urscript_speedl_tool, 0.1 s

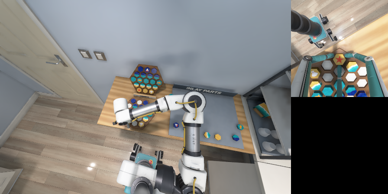R -142 849 238, -2 100 -2, -33 1 94, 43, tips 0 -28 199, 23 14 200, -24 14 199. Base. Camera 878, 0 88 47, 100 0 0

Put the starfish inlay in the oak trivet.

speedl(in_tool([-0.001, 0.005, -0.025, 0.00, 0.00, 0.00]), a=5)
rq_move(191)
set_thumb([0.000, 0.000, 0.000])
set_index([0.000, 0.000, 0.000])
set_middle([0.000, 0.000, 0.000])
set_base([0.000, 0.000, 0.00])
